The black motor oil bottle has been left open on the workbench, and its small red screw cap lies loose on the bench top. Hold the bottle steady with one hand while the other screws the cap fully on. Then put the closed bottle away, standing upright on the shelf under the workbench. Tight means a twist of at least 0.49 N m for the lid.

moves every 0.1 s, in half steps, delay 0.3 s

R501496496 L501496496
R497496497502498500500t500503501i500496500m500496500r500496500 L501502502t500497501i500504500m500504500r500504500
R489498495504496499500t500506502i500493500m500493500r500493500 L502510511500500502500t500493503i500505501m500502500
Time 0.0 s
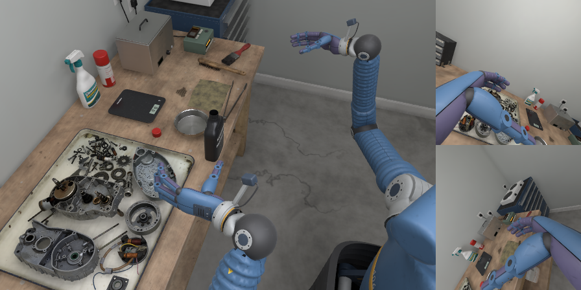C550 R576680520402517493498526597116t515473639i523611642m506611642r489611637e667781506 L488661368483527595599506516116t515527639i523389642m506389642r489389637e489743249

R473500494509490496500t500509502i500490500m500490500r500490500 L502524527t500475507i499515503m500508501
R453502491515484495500t500510501i500490500m500489500r500489500 L502540544499502504500t500501500i500501500m500501500
R437506489520478494500t500509503i500489500m500489500r500489500 L504556561497502505500t500505498
R425508489522474493500t500507503i500490500m500490500r500490500 L504566573496502507500e502542535
R421506488525470491500t500506500i500495500m500495500r500495500 L504572579498504508500e505546538
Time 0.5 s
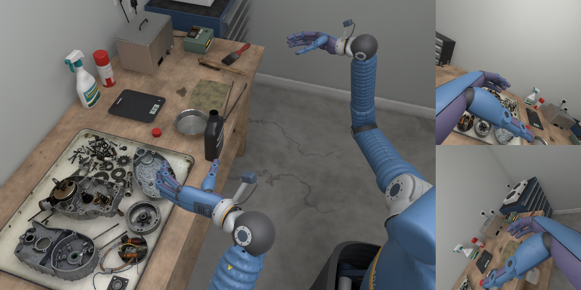C550 R572680519403520489493521598106t515481641i523602642m506602642r489603637e667781507 L488665373483527595599507515101t515513644i523399644m506395643r490392637e489744251

R419506485525470491500t500506500i500499500m500500499r500497500 L502574579498504508500e507548541
R419506485525472491500t500515502i500493500m500497500 L502574579496502507500t500501500e508548547
R417506485525472491500t500498499i500498500m500498500 L502572579496502507500e508544547
R417504485527470492500t500500497 L504572579496504507500e510544545
R417506485527470492500t500511501i499493500m500495500 L505574577498502508500e512546546
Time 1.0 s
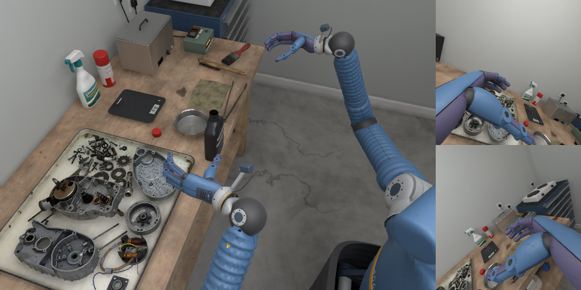C550 R552684515410531471470502595085t515492643i523592642m506592642r490592637e667776509 L488684393484529594598514512115t515523640i523393642m506393642r489392637e490755260

R417504485524472493500t500499498i500501500m500500501 L507572578498502508500e513544548
R417506485524472493500t500502500i500499500m500499500 L507574578497502505500e514544546
R419504485524472493500t500493497i501506500m500503500e464450514 L507574576497504505500e516542547
R423504486524474493500e428480508 L508572572498504508500e517542543
R423504486524474493500 L509568566498502508500e517540541
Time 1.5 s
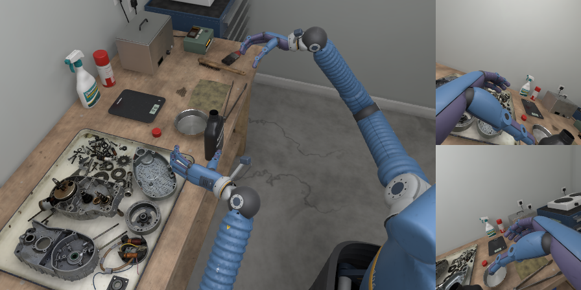C550 R530688511422546457446485583074t515497643i523586642m506588642r490591637e666761513 L488704415484531594597521510116t515524640i523393642m506393642r489392637e492766272

R416506483524472493500 L512566562497502505500e517536541
R418502483522472493500 L514560555497502505500e518532537
R428502483522476493500 L513550542e516528530
R444500485518480494500 L512534529499502504500
R464500488511488496500 L509522516
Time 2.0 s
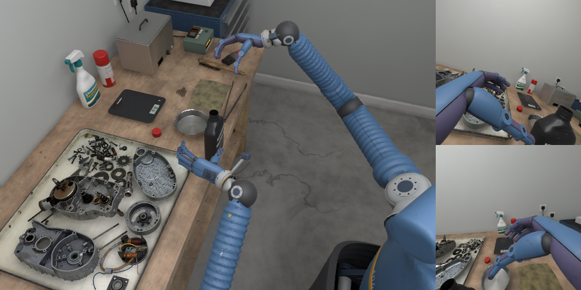C550 R510691508438561451425474561081t515493642i523590642m506590642r490591637e647755515 L490723434485533593596527506116t515524640i523393642m506393642r489392637e496775282

R479498491506494499500 L506510508
hold
L502496499
L500496498
R500496498
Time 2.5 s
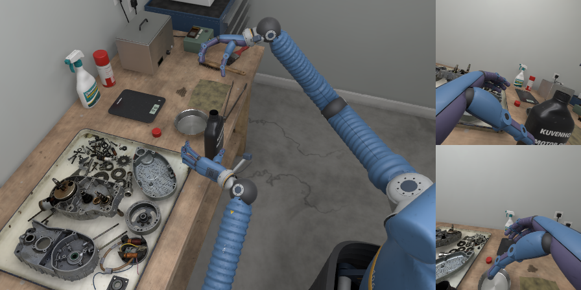C550 R499693505447569451417471548081t515493642i523590642m506590642r490591637e629754513 L492731440485534593596529505116t515524640i523393642m506393642r489392637e498780287

hold
hold
R503494497 L501494496
R503492495 L503492495
R503492495 L503492495
hold
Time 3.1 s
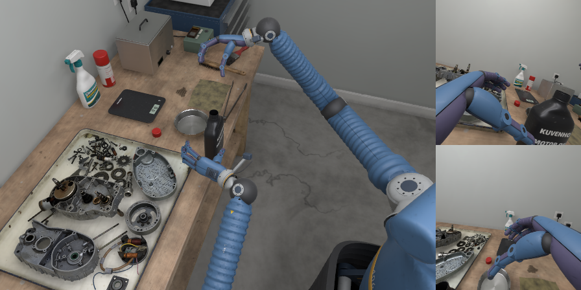C550 R498693505447569451417471548081t515493642i523590642m506590642r490591637e629754513 L492731440485534593596529505116t515524640i523393642m506393642r489392637e499780287

hold
Lt500498501
R497496495502498499500 L504500507t500495501i500503500m500504500r500504500
R491496496504496499500 L508504518t500495501i500504500m500505500r500505500
R479498493507492497500 L514512538t500495500i500504500m500505500r500505500e511506542
R471498491509490498500 L517518557500498500500t500495500i500504500m500505500r500505500e514504557
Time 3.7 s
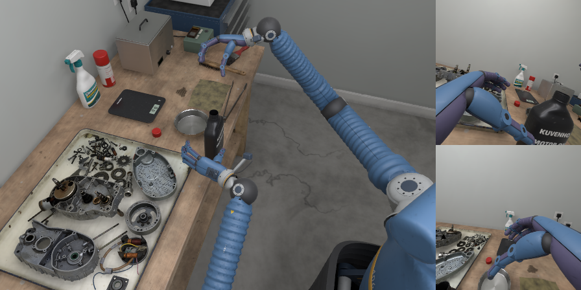C550 R499693505447569451417471548081t515493642i523590642m506590642r490591637e629754513 L492731440485534593596529505114t515522641i523393642m506393642r489392637e498780287

R461500489511486496500 L523518571t500495500i500504500m500505500r500505500e519504570
R455500490513484495500 L524514573t500496503i500505500m500505500r500505500e520504572
R454500487515484495500 L523510567t500495500i500505500m500505500r500505500e522502567
R454502485515484495500 L519508558t500497500i500505500m500505500r500505500e521502560
R456500486513484495500 L516504547t500494498i500505500m500505500r500505500e517500549
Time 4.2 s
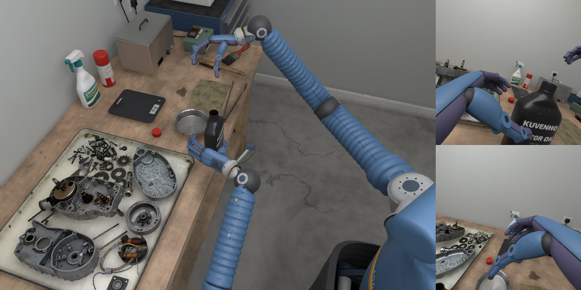C550 R491694504454574452412470538081t515493642i523590642m506590642r490591637e621752511 L496735454484534593596529506098t515514641i523400642m506401642r490401637e501781298

R456504488513486495500 L514504538t500497499i500505500m500505500r500505500e515502540
R454506487515486497500 L511500525i500505500m500505500r500505500e510500527
R456508488515484497500 L507498514i500505500m500505500r500505500
R458512488513484495500 Li500505500m500505500r500505500
R460514489513484495500 Lt500496498i500505500m500505500r500505500
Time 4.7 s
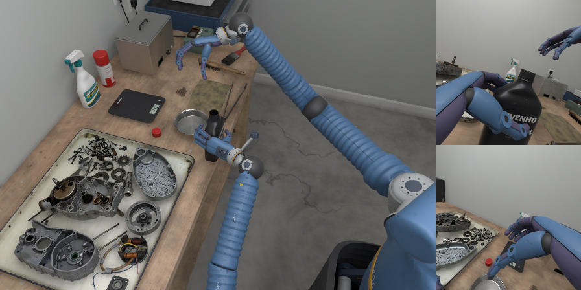C550 R480696502464582456407471521081t515493642i523590642m506590642r490591637e606747507 L500738468484534593596529506084t515507642i523408642m506409642r490409637e505781312

R460516489515486495500 Lt500497500i500505500m500505500r500505500
R460518489515484495500 Lt500496501i500505500m500505500r500505500
R461522489513484495500 Lt500495501i500505500m500505500r500505500
R464524488513484495500 Li500505500m500505500r500505500
R468524488513486497500 Lt500496501i500500499m501500500r500505500
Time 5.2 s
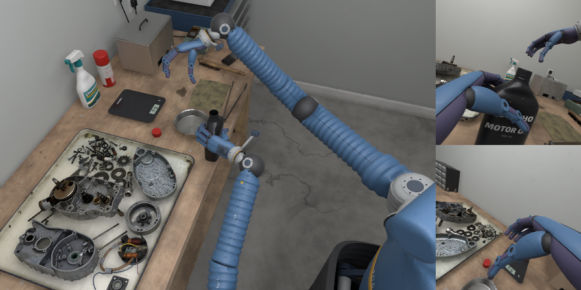C550 R469701500474589462404473503081t515493642i523590642m506590642r490591637e594743501 L501738469484534593596529506074t515506642i523416642m506417642r490417637e506781314

R474520490511488496500 Lt500491502i500506499m500503499r500501500
R483516494509492498500 Lt500469504i499517497m500509498r500504499
R489508493506496499500 Lt501448501i498529493m499516496r500507498
Lt502444498i497532491m500517495r500509498
Lt503445496i497535490m500521494r500510498
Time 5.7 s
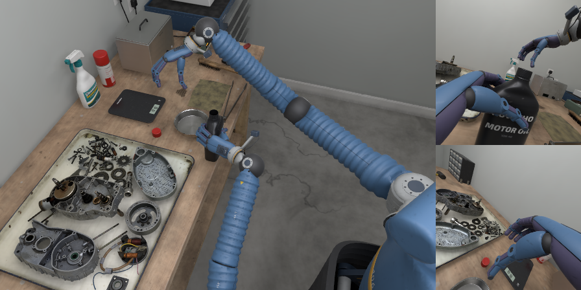C550 R460709498482593469403478488081t515493642i523590642m506590642r490591637e585740496 L501738469484534593596529506066t515500643i523419642m506420642r490420638e506781314

R502496499
Lt503447496
hold
R499496496502498500500 L501494496
R495500495502496499500 L501488496
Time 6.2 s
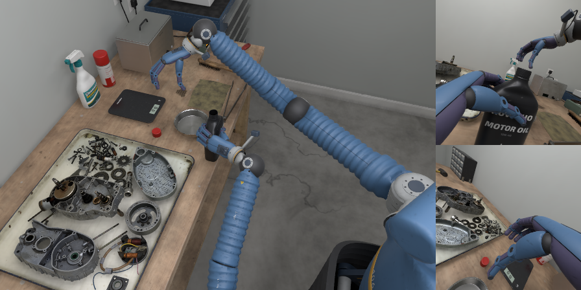C550 R459710498483594471403478486081t515493642i523590642m506590642r490591637e584740496 L501738469484534593596529506058t515493645i523420642m506421642r489421637e506781314

R487506493507492497500 L497482487
R481512492511488496500 L492478473501498502500
R472518487515484495500 L488480462501496502500e491496477
R462528485518480494500 L487486458e490500473
R456544486522476493500 L488494464500498500500e493506476
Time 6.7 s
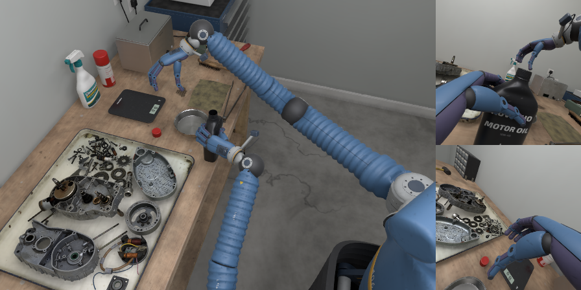C550 R457712497486595474404480480081t515493642i523590642m506590642r490591637e581739494 L499736467483534593596529506057t513493645i523420642m506421642r489421637e505781312

R452560485523474491500 L493508476e500514484
R454572485522474493500 L497510487t506448497e502512490
R458584486522476493500 L501508494e503508495
R468590488518482494500 L503502497
R478586491511488496500
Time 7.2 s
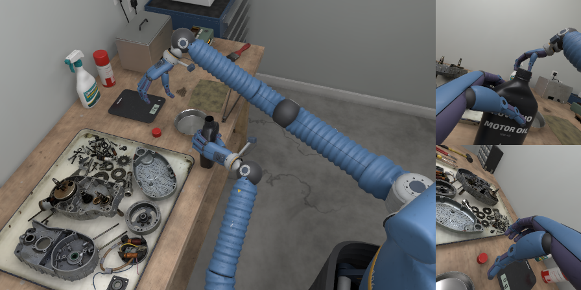C550 R447724495495599488409491460082t515493641i523590642m506590642r490591637e572735487 L497737460482534592595529508057t513493645i523420642m506421642r489421637e504782307

R485578492507492497500
R491560496504496499500
R495540495502498500500
R499524496
R501510496
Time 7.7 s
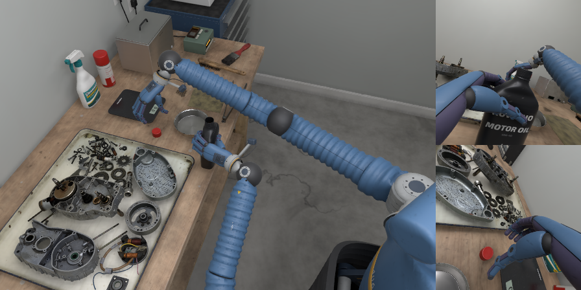C550 R440747494500600499415500447081t515493642i523590642m506590642r490591637e566741482 L497738460482534592595529508056t516492646i523421642m506422642r489422637e504782306

R501502496502500500500
Lt502449496r500509499
hold
R502494499
hold
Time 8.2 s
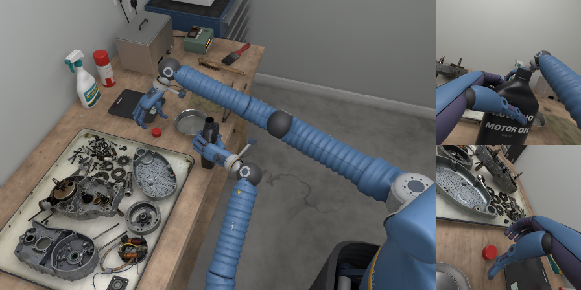C550 R439752494500600500415500447082t515493641i523590642m506590642r490591637e567745482 L497738460482534592595529508056t516492646i523421642m506422642r490422637e504782306

hold
R503506497t500503501i500497500m500497500r500496500
R503520497t500505501i500495500m500495500r500495500 Lt501449496m499518495r501509498
R504538499t500504501m500495500r500495500e503518503
R504548499t500503500i500495500m500495500r500495500
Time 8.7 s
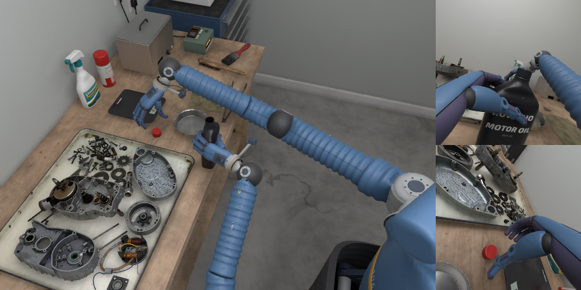C550 R439753494500600500415500447081t515494642i523590642m506590642r490590637e567745482 L497738460482534592595529508056t516493646i523421642m506422642r489423638e504782306

R504548499t500504501i500495500m500495500r500495500
R501538496t500504501i500495500m500495500r500495500
R501524496t500505501i500495500m500495500r500495500 Lt500450496i497533490r500509499
R503514497i500495500m500495500r500495500
R502502499t500503500i500495500m500495500r500495500
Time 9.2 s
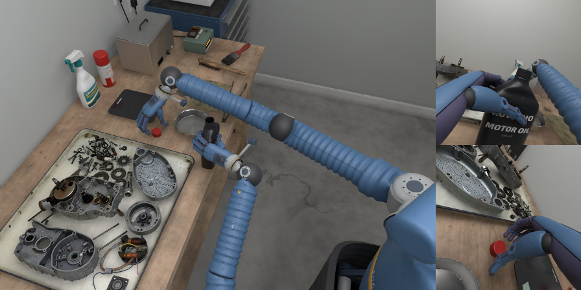C550 R440764494500600500415500447067t515500643i523582642m506582642r490583637e570750483 L497738460482534592595529508056t516493646i523421642m505422642r490423638e504782306

Rt500504500i500495500m500495500r500495500
Rt500504500i500494500m500495500r500495500
R501496496t500505501i500494500m500495500r500495500
Rt499505501i500494500m500495500r500495500
Rt499505500i500494500m500495500r500495500
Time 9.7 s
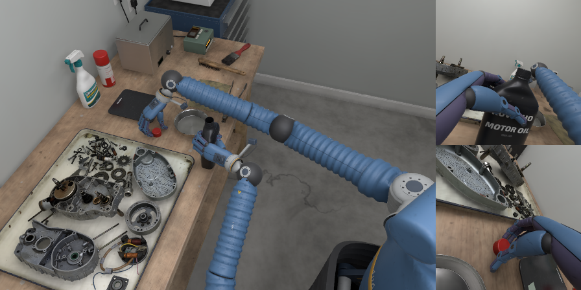C550 R440767494500600500415500447053t515506644i523574642m506574642r490575637e570753483 L497738460482534592595529508057t515493645i522421643m505422643r489422638e504782306

Ri500494500m500495500r500495500
Rt500498500i500499500m500495500r500495500
Rt500501500i499498499m500499500r500495500
Rt501516501i498491497m500497498r500495500
Rt502533501i498484495m500495497
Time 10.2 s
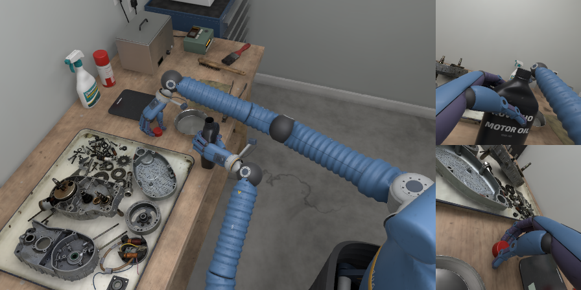C550 R440767494500600500415500447041t514511644i524567643m506567642r490567637e570753483 L497738460482534592595529508057t515494645i522421643m505422643r489422638e504782306

Rt502542499i498479493m500490496
Ri498478492m500489496
Ri497476491m500486495r500499500
Rt504536497i496475491
Rm500485494
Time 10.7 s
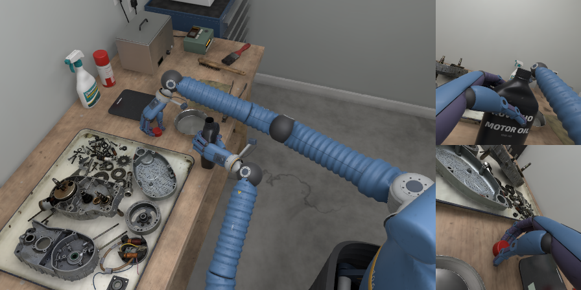C550 R440767494500600500415500447035t513517645i524567643m506568642r490561637e570753483 L497738460482534592595529508057t515494645i522421643m505422643r489422638e504782306

hold
R502492499500498500500
R503484497500494500500t506536498m500485495
R505468495500488500500 L499502498
R508450494500478502500
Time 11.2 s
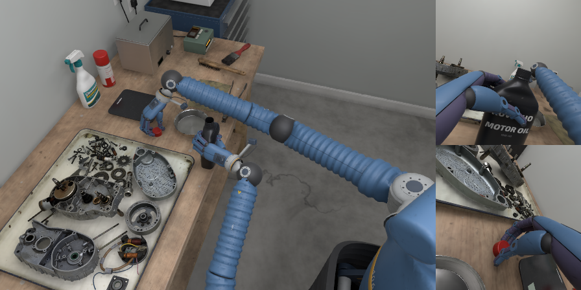C550 R440767494500600500416500446035t513517645i524567643m506568642r490560637e570753483 L497738460482534592595529508057t515494645i522421643m505422643r489422638e504782306

R510434492500470502500
R515426489502464500500 L500504498
R522420485504462501500
R529422482503462503500
R533426481501462502500
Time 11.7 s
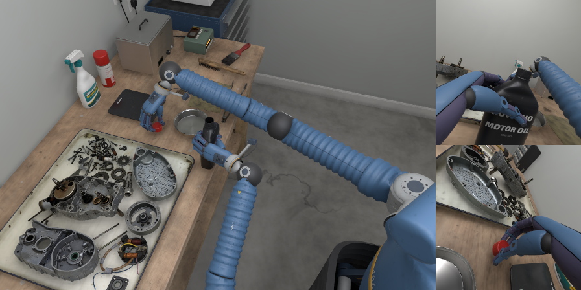C550 R441757493499600500426499432035t515517646i524567643m506568643r490560637e567747482 L497738460482534592595529508057t515494645i523421643m505422643r489422638e504782306

R534426479501462502500
R534426477503462503500e488458491
R536426476503462503500e489456493
R538428478504460501500e490454489
R536428478504460501500e492448490
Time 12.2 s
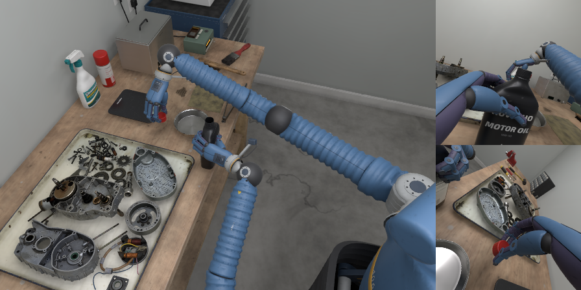C550 R449738489496600502454499411035t515517646i524568643m506568643r490560637e564737480 L497738460482534592595530508057t515493645i523421643m505422643r490422638e504782306

R535428475504462501500e501440496
R536426478503462503500e506432501
R538428478503462503500e513426505
R539432474503462503500e524410512
R543440473504462501500e536408514
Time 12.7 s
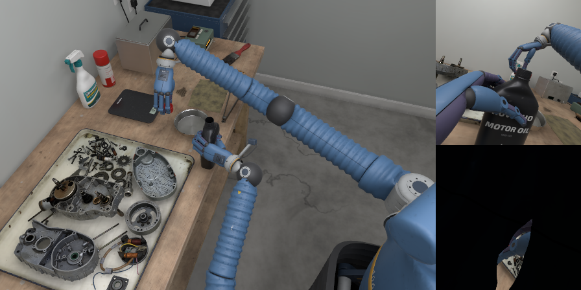C550 R459718483492600503492503400035t515517646i524568643m506568643r490560637e565721481 L497738460482534592595530508057t515493645i523421643m505422643r490422638e504782306

R550448471504462501500e540414515 Le503508505
R555460468504462501500e543430516
R560468465503462503500e551438520
R567480460505462503500e552452524 L499504498
R572494457506462501500e551470526
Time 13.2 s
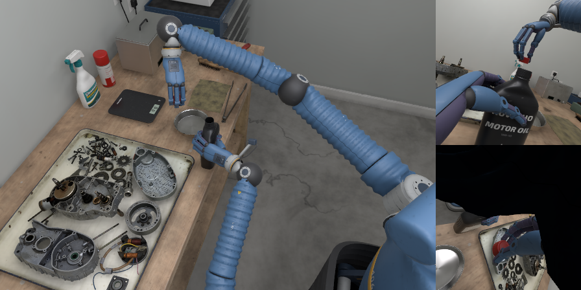C550 R469705477489599504523506403035t515517646i524568643m506568643r490560637e573703485 L497738460482534592595530508057t515493645i523421643m505422643r490422638e504783306

R572494453506462501500e550472524
R574500454506462499500t503535497i497476491e551470520 L499504498t502450497i498533491m500518495
R570504457506462499500e546470515
R558508462504464501500e539474511
R539516472504470501500e523482505
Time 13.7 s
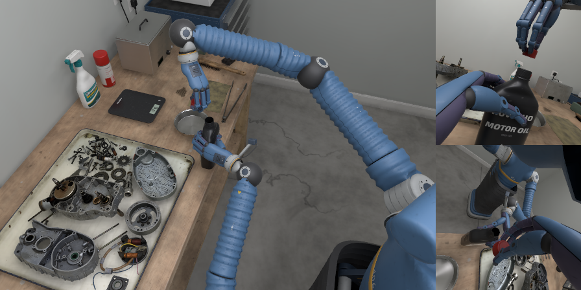C550 R486702468485599505554512417035t515517646i524568643m506568643r490560637e589690492 L497738460482534592595530508057t515493645i523421643m505422643r490422638e504782306

R522524485504476499500e508494502
R508524492502482499500e497496497
R501516496500488498500
R500508498
hold
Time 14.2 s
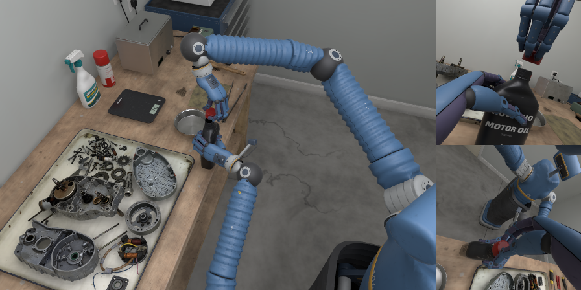C550 R497707461483598505575516436035t514517645i524567643m506568643r490560637e599683496 L497738460482534592595530508057t516493645i524421643m506421643r490422638e504783306

hold
R501496496502500500500
hold
hold
hold
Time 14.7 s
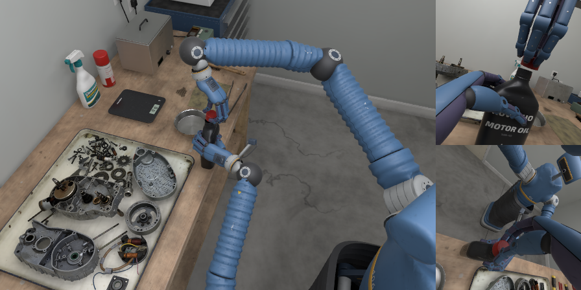C550 R497709461484599504577516439035t514517645i524567643m506568643r490560637e599683495 L497738460482534592595530508057t516493645i524421643m506421643r490422638e504783306

hold
hold
R501496496
hold
hold
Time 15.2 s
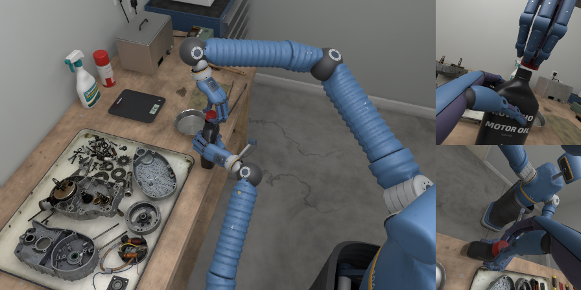C550 R497709461484599505577516439035t514517645i524567643m506568643r490560637e599683495 L497738460482534592595530508057t516493645i524421643m506421643r490422638e504783306

R501498496
Rt505535498
hold
R501500496
R499504496
R499506496
R497506495
R497502497
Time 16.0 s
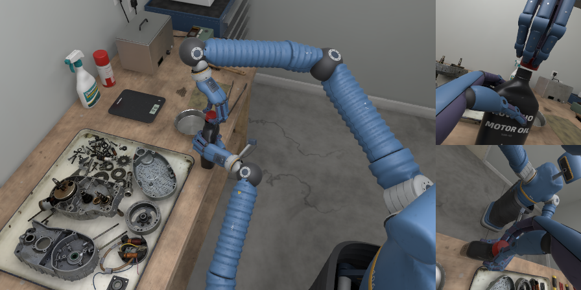C550 R497709461484599505577516439035t515517645i524567643m506568643r490560637e599683495 L497738460482534592595530508057t516493645i524421643m506421643r490422638e504783306

R494498499
R494496499
R494498499e489496493
R496500499499500496500e488488489
R496500499498500491500e485482484
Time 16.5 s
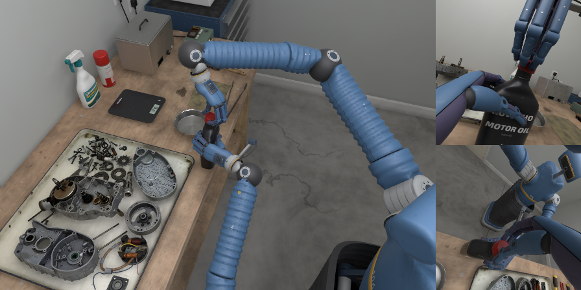C550 R496711461484599505577516439035t515517645i524567643m506568643r490560637e598684495 L497738460482534592595530508057t516493645i524421643m506421643r490422638e504783306

R496504499496500489500e483470477
R497504497497500487500e484460472
R499506498497500487500e482458469
R498506500497500487500e481460467
R500506500496500491500e482468471
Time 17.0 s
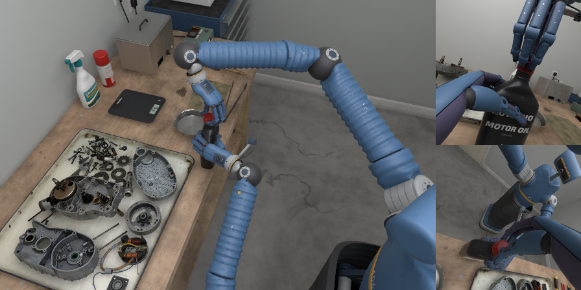C550 R495712461489599503578510439035t515517645i524567643m506568643r490560637e596679492 L497738460482534592595529508057t516493645i524420643m506421643r490422639e504783306

R500506498497500493500e484482480
Re486494489
R500498498
hold
hold
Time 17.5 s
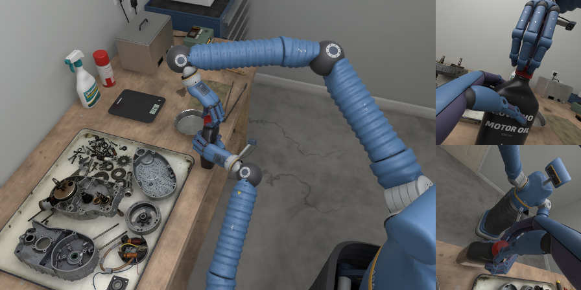C550 R495715461499600499579500438035t516518645i525567643m506568643r490560637e594669485 L497738460482534592595530508057t516493645i524420643m506421643r490421639e504783306

R500500498500502498500t503541496i495473490m500483493
R502498499500514498500t503550494i495469488m500481492
R502498499500530500500t504551492i495469487 L500502498
R502498499500552500500t505551492i495468487m500480491
R502498499500572500500
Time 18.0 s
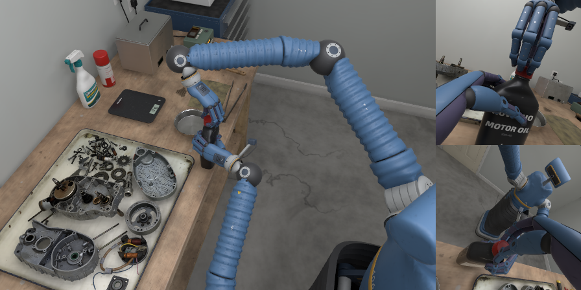C550 R495715461500600500579500438035t515518645i524567643m506568643r490560637e594668485 L497738460482534592595530508057t516493645i524420643m506421643r490421639e504783306

R505498497498582500500
R505498497498584501500
R503498497500582502500
R503496497500582500500
R503496497500582502500
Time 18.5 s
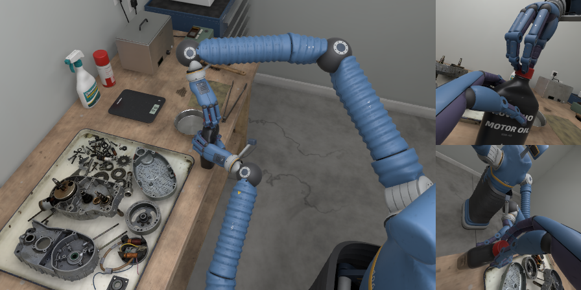C550 R495715462500600501540501408033t513520645i524568643m506569643r490560637e603669491 L497738460482534592595530508057t516493645i524420643m506421643r490421639e504783306

R503498497498582501500
R503498495498582501500 Lt501450497i496534490m500518495r501510498
R503498495500582502500
R503498495501580502500t507550492i496467486
R503498497500580502500
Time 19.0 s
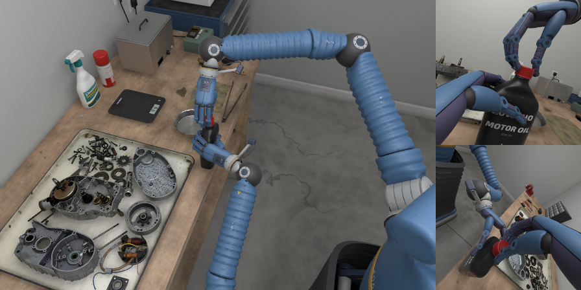C550 R496715462501600501467501406033t513520645i524568643m506569643r490560637e621670498 L497738460482534592595529508057t516493645i524420643m506421643r490421639e504783306

R501498494500582502500
R501500494500582502500
R501500494500582500500
R501502494500582500500t508550492
R499502494502582500500
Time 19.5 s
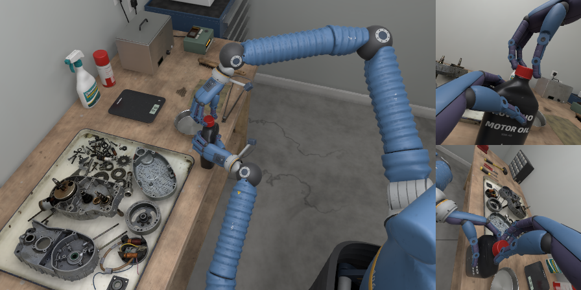C550 R496715461500600500412500452033t514520645i526567643m507569643r490560637e635661497 L497738460482534592595530508057t516492645i523420643m506421643r490421639e504783306

R499502496502584500500
R499504496500584500500
R499504496500584500500
R499504496502582500500
R499506496502584499500t509550493
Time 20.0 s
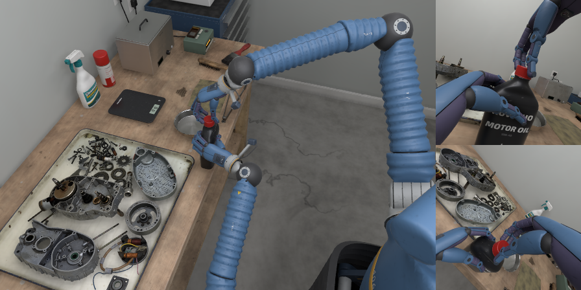C550 R497715460500600500403500524033t514519645i526567643m507569643r490560637e638644485 L497738460482534592595530508057t516492645i523420643m506421643r490421639e504783306

R499506498502584499500
R497506497502584499500
R499506498500584498500
R499506498500584498500 Lt500450496r500509498
R498506500501572496500
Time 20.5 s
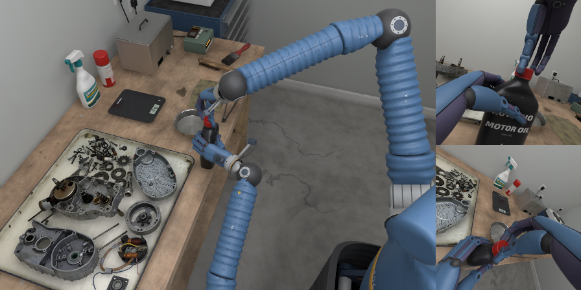C550 R496715460499600500451500587033t517519645i526567643m507568643r490560637e624633469 L497738460482534592595530508057t516492645i523420643m506421643r490421639e504783306

R498506500501554496500
R500506500500534498500t505551492
hold
hold
hold
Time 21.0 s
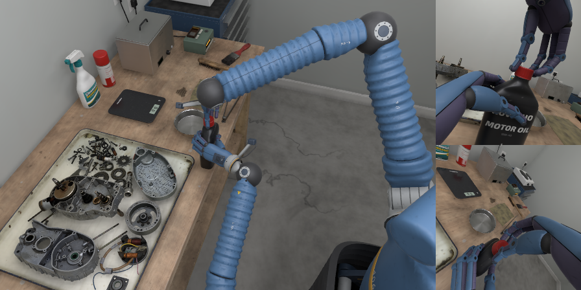C550 R495715459499600500507500600033t518519646i526567643m506568643r490560637e612631461 L497738460482534592595529508057t515492645i523420643m506421643r490421639e504783306

R500506498501510496500e476528523
R500506498501520496500e467542535 L501500496
R500506500499522498500t504550491e467544535 L500500498500498500500
R500506498499522498500e469542528
R502506499499524498500e467544527 L501498496
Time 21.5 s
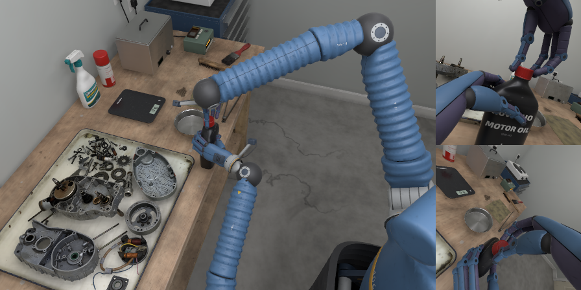C550 R495715459499600501516500599033t517519646i526567643m506568643r490560637e610632462 L497738460482534592595530508057t515492645i523420643m506421644r490421639e504783306

R500506498500524498500e467544527
R500506498500524498500t509550493e467544527
R503506497499524498500e467544525
R503506497499524498500 L501498496
R502506499499524496500t512550493 L500498498500498500500
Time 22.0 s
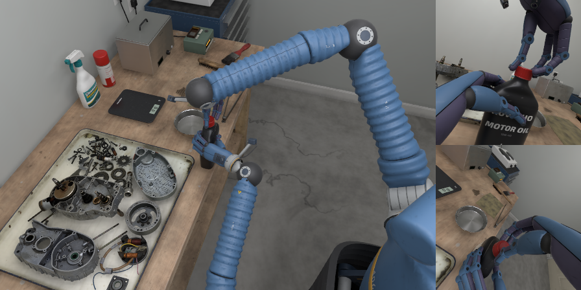C550 R495715460499600500536500593034t512519644i526566643m507569643r490560637e605641469 L497738460481534592595530509057t514492645i522420643m506421644r490421639e504783306

R503506497499524496500
R503506497499524498500t514550494
R503506497499520498500
R503506497499514498500t515550493m498478490
R503506497499510498500
